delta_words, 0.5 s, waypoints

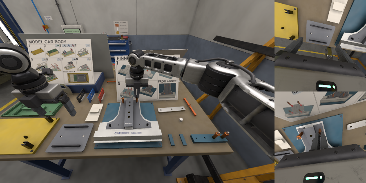R -2 345 394, 0 100 0, 100 0 3, 5. L -310 287 224, 0 100 0, 100 0 0, 110. Base. Head 0 39. Camera 453, 0 63 78, 100 0 0

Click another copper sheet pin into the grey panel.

R down 21 tipaway 0 close 5 L right 0 B500500500
